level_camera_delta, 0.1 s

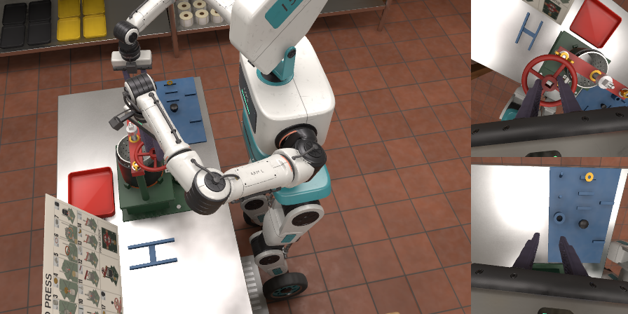R -332 1255 1174, 0 100 0, 100 0 8, 44. L -213 1085 776, 1 100 0, -76 1 65, 35. Base. Camera 1409, 1 82 57, 100 -1 0

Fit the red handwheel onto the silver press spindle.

R500500500500500500500 L472466531500496501491
